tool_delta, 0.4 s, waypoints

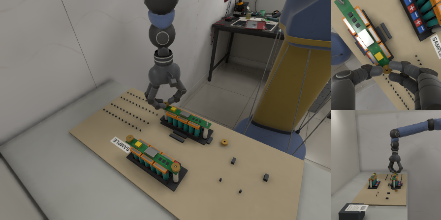R -18 424 497, 0 100 -1, -95 0 -30, 12, tips 0 -18 158, 15 16 160, -15 18 161. Base. Camera 529, -3 67 74, 100 5 0

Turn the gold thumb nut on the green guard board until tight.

R500499501500500497488t500503499i500497498m500496499 B500500500
